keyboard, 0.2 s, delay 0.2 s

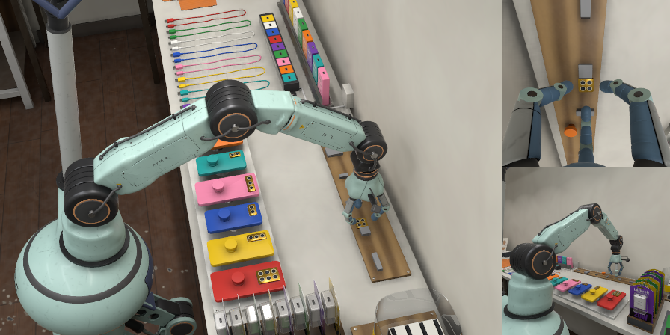R 204 1407 1190, 0 100 0, -95 0 32, 47, tips 0 -32 147, 27 16 146, -27 16 146. Base. Camera 1458, -4 72 70, 100 6 0

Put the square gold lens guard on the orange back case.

> a1 f1 x1
